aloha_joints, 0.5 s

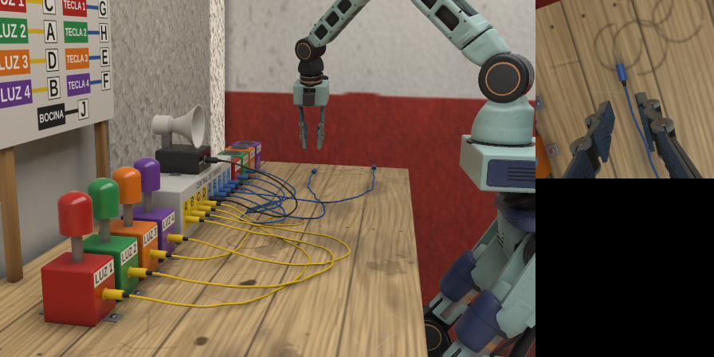R joints 22 41 -15 91 -5 43 67, 483 -361 908, -3 -25 -97, -99 10 0, 30. Torso joints 350. Base. Camera 371 1478 1205, 13 -97 -22, -99 -13 1
[0.379, 0.708, -0.263, 1.585, -0.083, 0.752, 1.162, 0.21, 0.350, 0.000, 0.000, 0.000]

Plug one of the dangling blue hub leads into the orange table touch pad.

[0.378, 0.708, -0.263, 1.585, -0.084, 0.752, 1.164, 0.21, 0.350, -0.003, -0.038, 0.000]
